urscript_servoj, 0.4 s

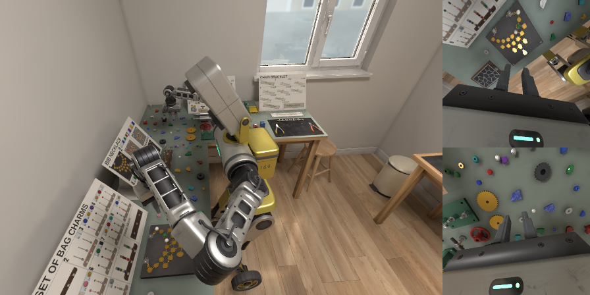R joints 127 98 -118 82 -96 98 -95, 307 -615 148, 0 0 -100, 98 -18 0, 24. L joints 123 55 -91 116 119 -105 3, 342 215 317, 0 -1 -100, -87 -49 1, 24. Torso joints 386. Base. Camera 229 641 877, -15 -76 -63, -98 21 -1
servoj([2.2089, 1.7089, -2.0508, 1.4252, -1.6746, 1.7096, -1.6568]) # right
rq_move(199) # right
servoj([2.1524, 0.9667, -1.5892, 2.0170, 2.0850, -1.8282, 0.0573]) # left
rq_move(199) # left
set_torso([0.386])
set_base([0.000, 0.000, 0.0000])

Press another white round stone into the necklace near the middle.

servoj([2.1850, 1.6889, -2.0560, 1.3881, -1.6602, 1.6802, -1.4782]) # right
set_base([0.000, 0.000, 0.0003])
